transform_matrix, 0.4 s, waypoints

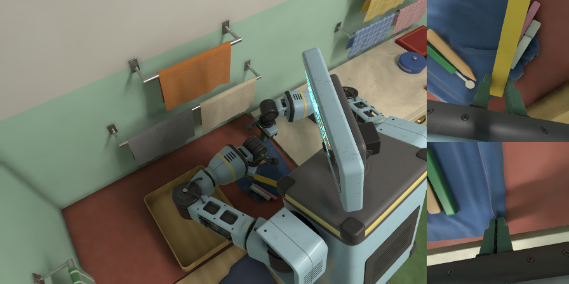R 503 -150 21, -1 0 -100, 100 -9 -1, 2. L 378 47 73, 0 0 -100, -49 87 0, 23. Base. Camera -16 511 1220, 45 -32 -83, -61 -79 -3
right matrix: 0.094 0.996 -0.009 0.503 0.996 -0.094 0.003 -0.150 0.002 -0.010 -1.000 0.021; gripper: 0.002
left matrix: -0.869 -0.495 -0.005 0.378 -0.495 0.869 -0.002 0.047 0.005 0.001 -1.000 0.073; gripper: 0.023
base: 0.000 0.000 0.000

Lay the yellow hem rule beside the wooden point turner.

right matrix: 0.094 0.996 -0.010 0.503 0.996 -0.094 0.003 -0.150 0.003 -0.010 -1.000 0.021; gripper: 0.000
left matrix: -0.777 -0.630 -0.010 0.380 -0.630 0.777 0.003 0.047 0.006 0.009 -1.000 0.078; gripper: 0.013
base: 0.000 0.000 -0.001
